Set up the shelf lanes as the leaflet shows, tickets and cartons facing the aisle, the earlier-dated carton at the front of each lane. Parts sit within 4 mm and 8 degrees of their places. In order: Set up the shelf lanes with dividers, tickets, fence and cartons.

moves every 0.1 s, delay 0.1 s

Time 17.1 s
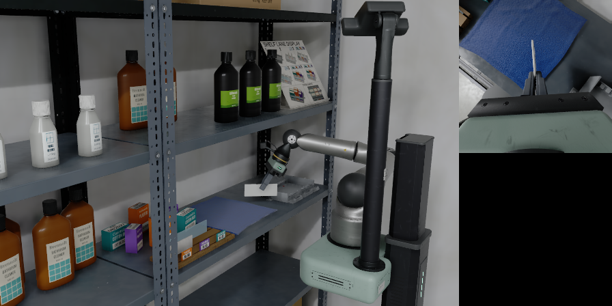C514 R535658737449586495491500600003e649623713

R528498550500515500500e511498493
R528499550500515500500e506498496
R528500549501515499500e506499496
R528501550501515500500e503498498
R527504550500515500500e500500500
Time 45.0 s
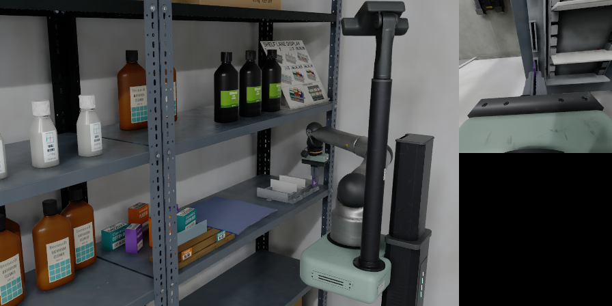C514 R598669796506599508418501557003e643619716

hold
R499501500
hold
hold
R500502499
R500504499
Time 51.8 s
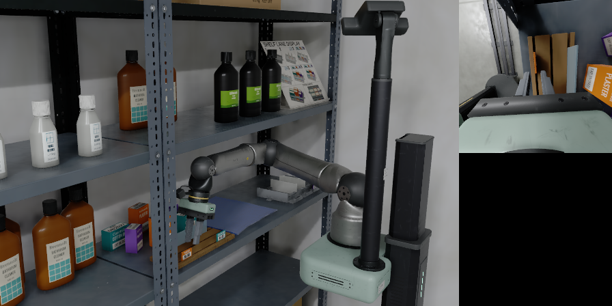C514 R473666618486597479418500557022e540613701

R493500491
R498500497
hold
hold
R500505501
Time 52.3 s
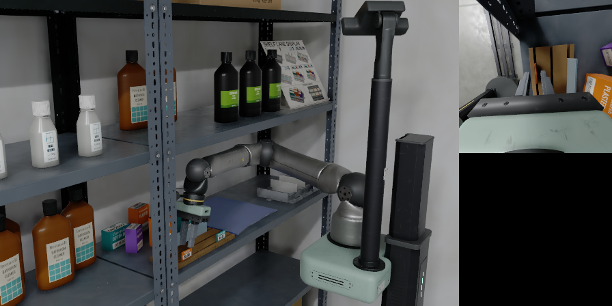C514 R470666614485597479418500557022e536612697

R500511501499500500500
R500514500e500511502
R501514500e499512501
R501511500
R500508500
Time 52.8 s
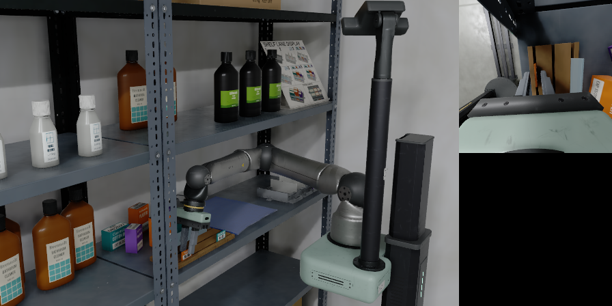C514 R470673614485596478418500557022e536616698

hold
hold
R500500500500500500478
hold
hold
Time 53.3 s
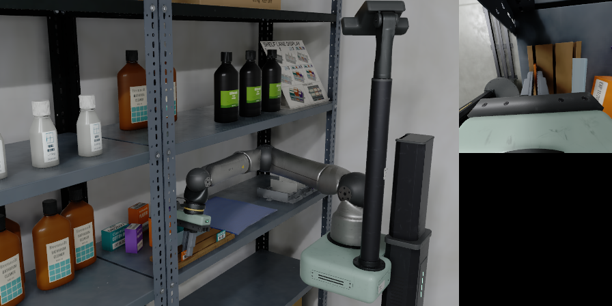C514 R470674614485596478418500557003e536617698

hold
R500499500
R500496500
R500492500
R500489500
R500489500
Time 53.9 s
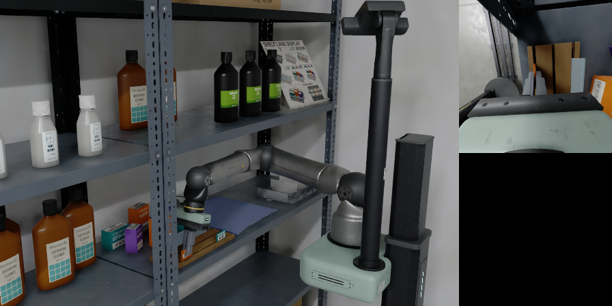C514 R470672614485596478418500557003e536616698

R500493500
R500497500
hold
hold
R506498513
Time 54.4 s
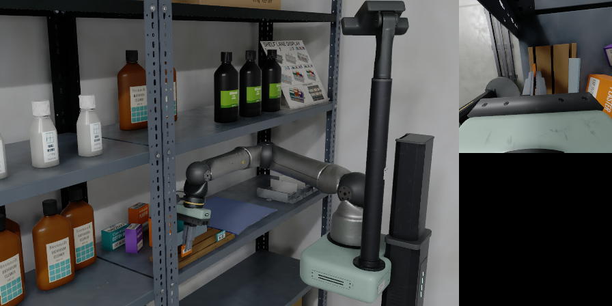C514 R470669614485596478418500557003e536614697

R512495527500500501500e523500520
R517493539499500501500e533502527
R521494545e540503530
R524494548e544502529
R526495548e545504526
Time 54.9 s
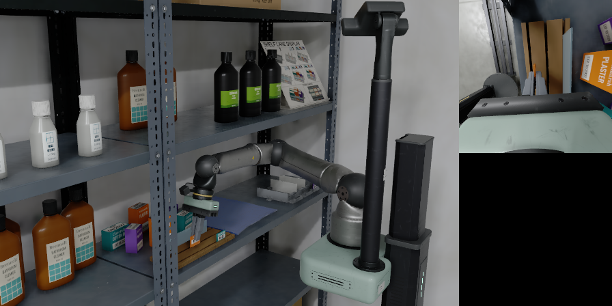C514 R477666630484596477418499557003e549615709

R526496548e545503522
R528497547e546503519
R529498546501500499500e548503517
R530499546e547503513
R532499545501500498500e546504510
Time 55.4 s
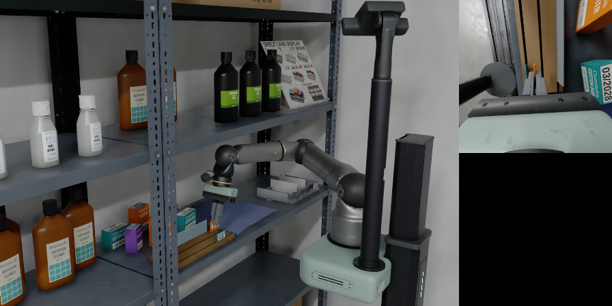C514 R492664657484596478418499557003e576616721

R532499544e546503507
R533500543502500499500e548503505
R534501543e547504502
R534501543501500499500e547506500
R535501543501500498500e543504497
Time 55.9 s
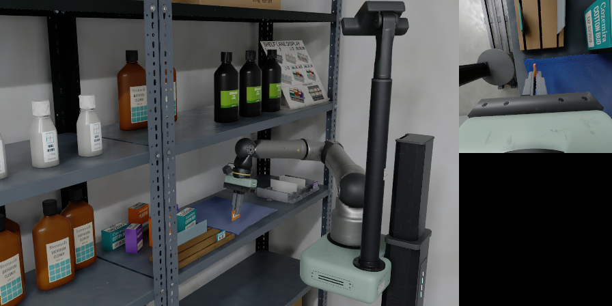C514 R510664681485597480418499557003e603619725

R535501542502500499500e544504495
R536501541502500499500e542505493
R536500541e539502491
R536500541501500499500e535503490
R537499542501500499500e534503489
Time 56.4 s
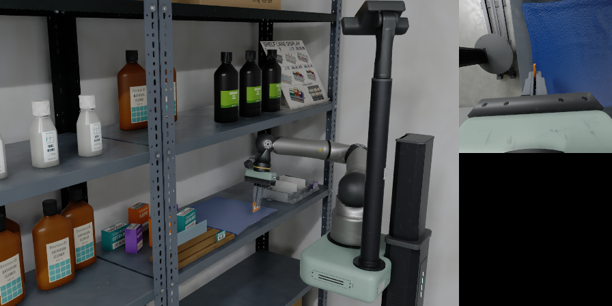C514 R530664705487597482417499556003e627622722

R536500541501500499500e530502489
R536500541501500499500e527503489
R536500542501500499500e522502490
R536500542501500499500e518500491
R535500542502500499500e515499492
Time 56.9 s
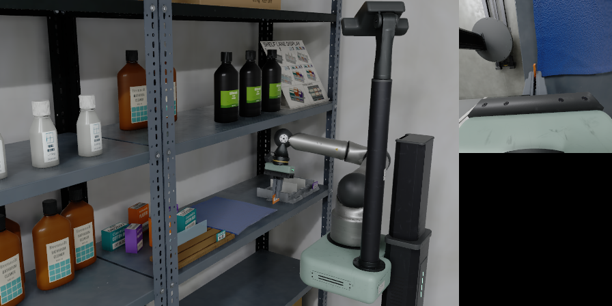C514 R550664728488598483417500556003e643624716

R534499542502500499500e513500493
R534500543e509498495
R533501543501500499500e507484495
R533501544
R532501545502501499500
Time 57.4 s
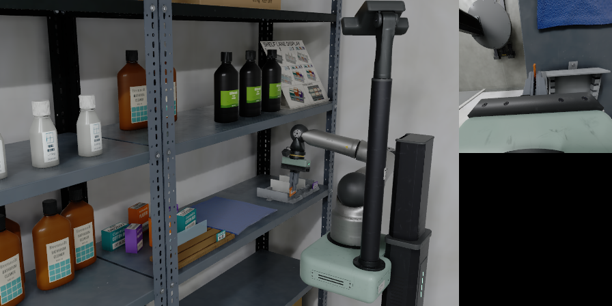C514 R569664752490598485417500556003e650621712

R530504545
R527505543
R524507540502500499500
R517507531e490504505
R510506521e491505505
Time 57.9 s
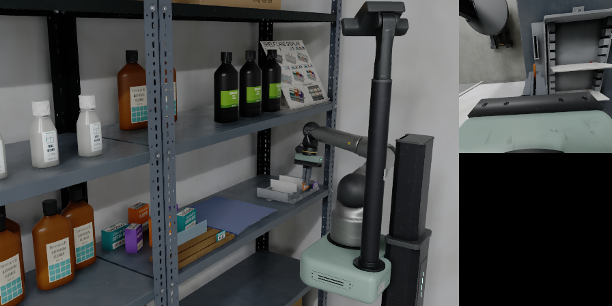C514 R585667777490599486418500557003e647619714

R505506511
R501505504
hold
hold
hold
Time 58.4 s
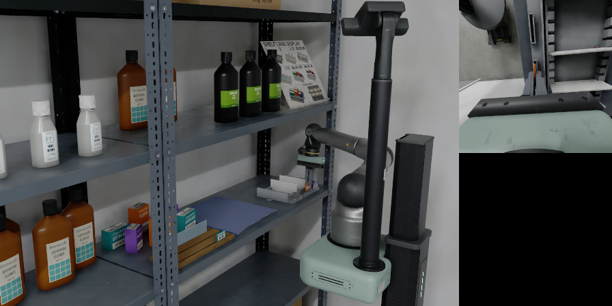C514 R588669782491599487418500557003e644620716

R500502499500501499500
R499503498
R499503499
hold
R500501500
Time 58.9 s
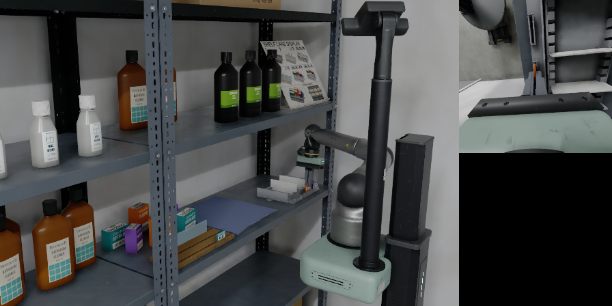C514 R588670782492599487418500557003e644621715

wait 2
R500501500
R500503500
R499503499
R498503498
R499502498498500502500
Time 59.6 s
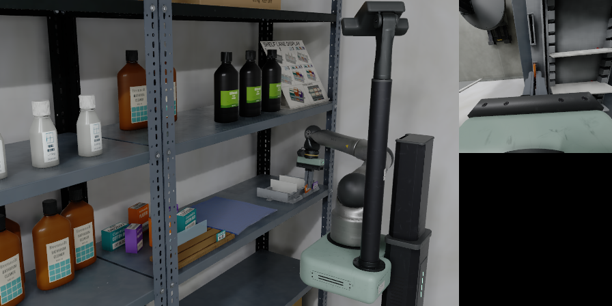C514 R587671782491599487418500557003e644621715

R500503499495500504500
R501503500494500504500
R501504501494499503500
R501504500496500502500
R500504500
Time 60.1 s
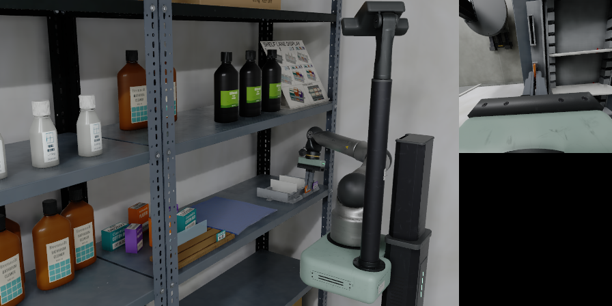C514 R588673782486597480418500557003e642623716

R500502500500500500500
hold
hold
R500501500
R500501500500500500513
hold
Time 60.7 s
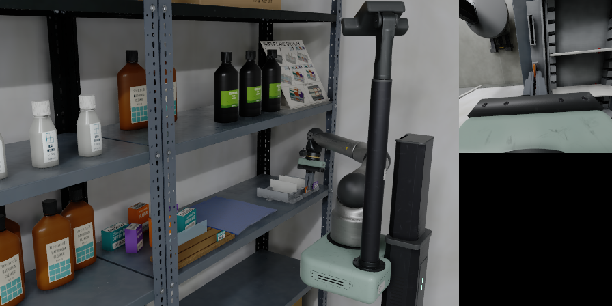C514 R588674782486597479418500557003e642624717

hold
hold
hold
hold
R500489500
R500479498
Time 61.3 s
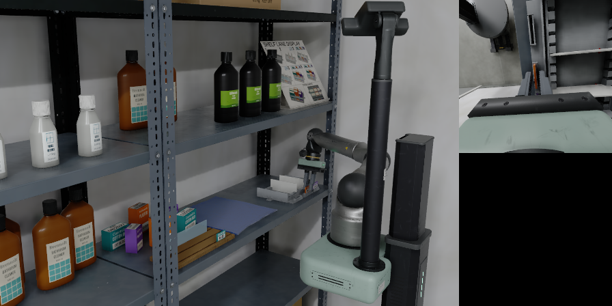C514 R588674782486597479418500557016e642624717

R497481491
R492489482
R485493471e515489491
R478494462
R474495457
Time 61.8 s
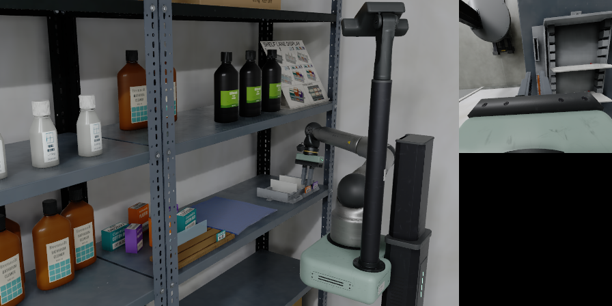C514 R583666772486597480418500557016e646619714

R471495457
R470496456
R469497457e502499499
R468498457e499500501
R467499457e495499503
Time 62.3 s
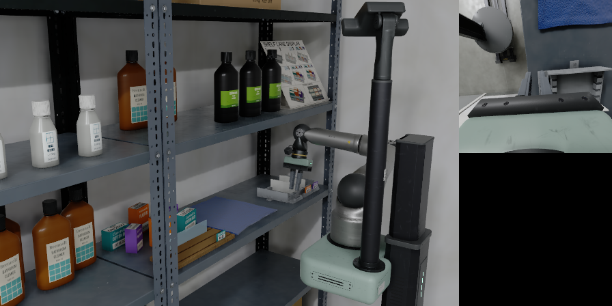C514 R567664748486597480418500557016e651616711

R468500458e493498504
R468501458499500501506e489498506
R468501458e486496507
R468502458e484497508
R469502458500500500500e481496509
